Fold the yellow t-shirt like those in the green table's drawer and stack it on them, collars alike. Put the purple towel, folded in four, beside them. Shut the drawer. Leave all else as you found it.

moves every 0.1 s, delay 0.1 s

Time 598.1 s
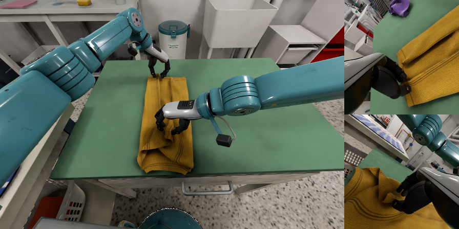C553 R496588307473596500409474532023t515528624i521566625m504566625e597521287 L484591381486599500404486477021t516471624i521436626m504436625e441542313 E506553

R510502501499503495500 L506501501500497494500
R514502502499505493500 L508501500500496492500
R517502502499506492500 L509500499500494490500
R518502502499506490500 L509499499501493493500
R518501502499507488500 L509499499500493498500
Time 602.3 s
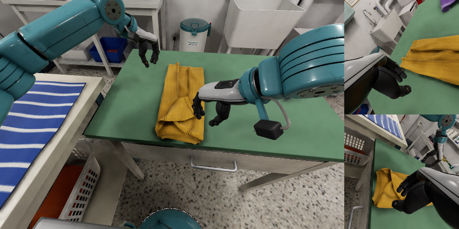C553 R522571306500600500427500569023t515528624i521566625m504566625e608504271 L477571375499600500438499422021t515471624i521435626m504436625e411538308 E505553

E476496
hold
hold
hold
hold
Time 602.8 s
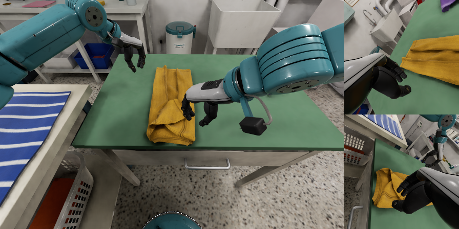C552 R515572307500600500421500562023t515528624i521566625m504566625e604505281 L465571372499600500445499416021t515471624i521435626m504436625e404539299 E500552

hold
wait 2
Le499496500
Le498488499
Le497483498
Le497482498
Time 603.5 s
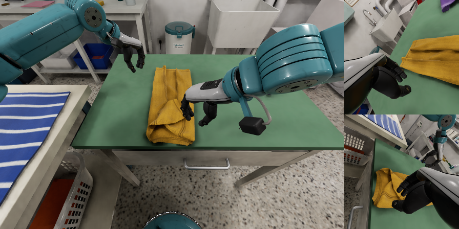C552 R515572307500600500421500562023t515528624i521566625m504566625e604505281 L464572372499600500445499416021t515471624i521435626m504436625e404534299 E500552

Le498482498
Le499484498
hold
hold
hold
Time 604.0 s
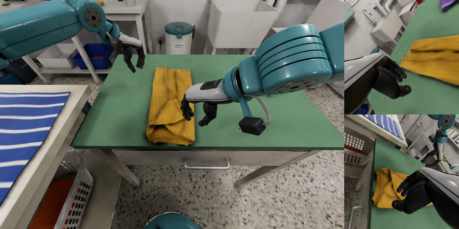C552 R515572307500600500421500562023t515528624i521566625m504566625e604505281 L464572372499600500445499416021t515471624i521435626m504436625e403528298 E500552

R500501501500502500500 L502501493
R500501502500504500500 L505501484
R499502502500506500500 L508501477
R499502503500507500500 L510501473
R499502503500507500500 L510502471
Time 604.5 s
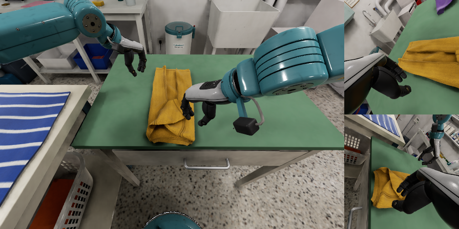C552 R515573308500600499427500568023t515528624i521566625m504566625e603505282 L467572363499600500445500416021t515471624i521435626m504436625e399528296 E500552

R500503503501507500500 L510502471e490495493
R500503503501507500500 L510502471
R500502504500508500500 L510502471
R499502504500508500500 L510502471
R499503503500507500500 L509501471
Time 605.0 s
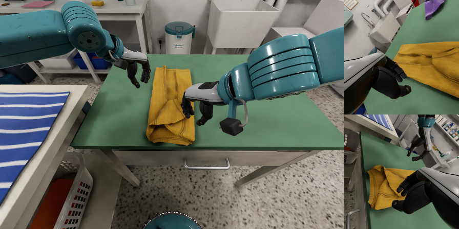C552 R515574310500600500437500578023t515528624i521566625m504566625e600504284 L473573347499600500445500416021t515471624i521435626m504436625e395526293 E500552

R499503503500507500500 L509502471500499500500
R500503503500507499500 L510502471
R499504503500507499500 L510504472e500496499
R499505504500506500500 L510506472
R499508505 L509509472
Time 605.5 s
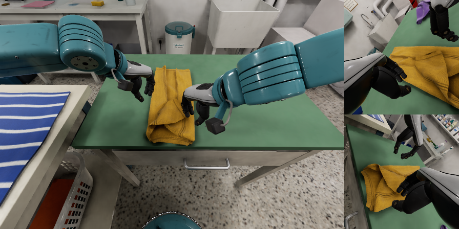C552 R514576312500600500447500585023t515528624i521566625m504566625e597505287 L478575331499600501446500416021t515471624i521435626m504436625e393526292 E500552

R500511505500501500500 L509512473
R500512505 L508514474
R499514504e497505505 L507517476
R499520503 L505522482
R499524503 L503525489e502512503
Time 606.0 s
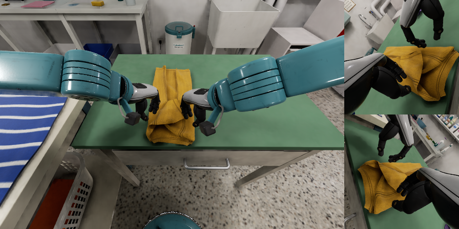C552 R514583314500600500448500586023t515528624i521566625m504566625e595509290 L481583318500600500446500416021t515471624i521435626m504436625e395530294 E500552

R500521501 L502521494e502509502
R500514500 L501514497
R500507500 L500507499
L500503500500500499500
hold
